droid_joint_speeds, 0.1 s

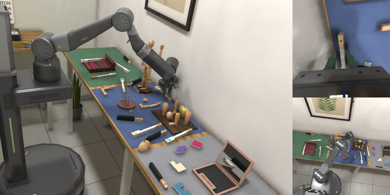R joints 32 70 55 -157 -54 43, 708 -252 34, 22 24 -95, -97 1 -22, 28. Torso joints 520. Base. Camera -211 -1418 799, 48 73 -48, 86 -49 13

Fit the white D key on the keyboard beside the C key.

[0.00, 0.05, -0.01, 0.01, 0.04, -0.02, 0.74, 0.000, 0.000, 0.000, 0.00]
